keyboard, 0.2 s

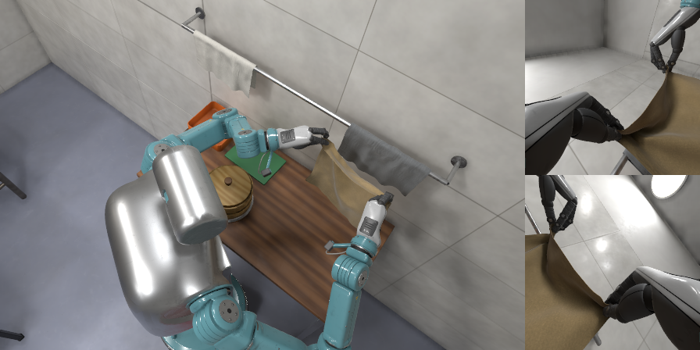R 373 841 419, 64 39 67, 1 -87 49, 0, tips 14 42 124, 19 51 126, 5 50 125. L 225 840 605, 86 44 27, -49 86 16, 0, tips 13 -44 125, 24 -48 125, 4 -49 126. Base. Camera 1372, 5 87 50, 100 -6 0

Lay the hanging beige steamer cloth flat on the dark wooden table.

R> d3 f18 k1 q1 j3 L> a1 f18 s4 k2 q1 j3
